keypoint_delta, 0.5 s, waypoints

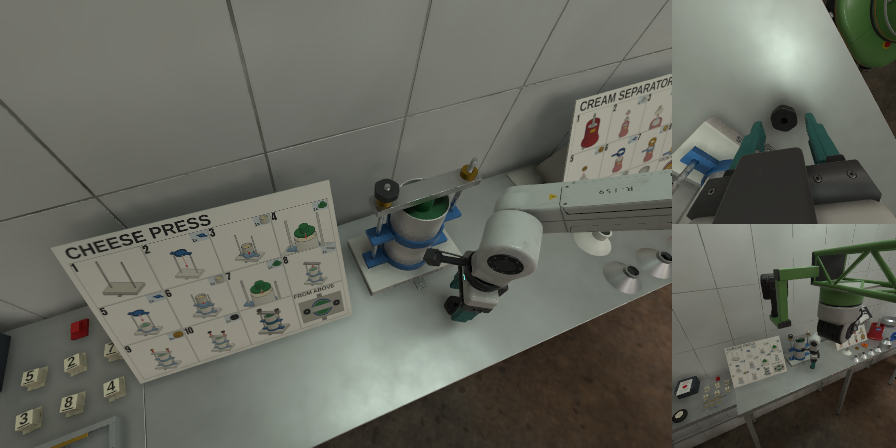R 249 623 231, 0 100 0, -16 0 -99, 58. Base. Camera 667, 0 83 56, 100 0 0

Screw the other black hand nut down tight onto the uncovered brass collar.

R500527500500499501500499501 B500500500
